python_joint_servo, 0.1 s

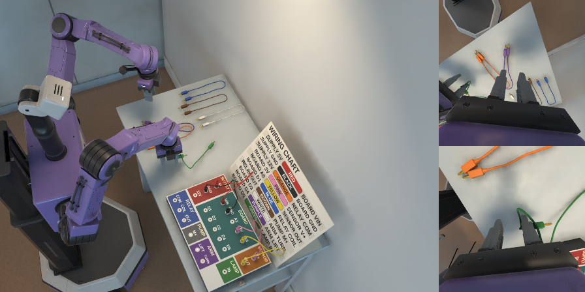R joints 159 -10 33 106 12 -59 143, 417 -8 50, 1 1 -100, 100 -1 1, 40. L joints 156 51 49 114 -15 -110 52, 408 222 180, 1 1 -100, 54 84 1, 25. Torso joints 554. Base. Camera 256 -811 1454, 22 49 -84, 95 -32 6
right.servo_j([2.783, -0.182, 0.584, 1.852, 0.216, -1.029, 2.501])
right.gripper.move(0.040)
left.servo_j([2.726, 0.887, 0.859, 1.991, -0.265, -1.928, 0.911])
left.gripper.move(0.025)
torso.move(0.554)
base.move(0.000, 0.000, 0.000)

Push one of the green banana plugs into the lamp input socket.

right.servo_j([2.851, -0.131, 0.605, 1.806, 0.263, -1.190, 2.556])
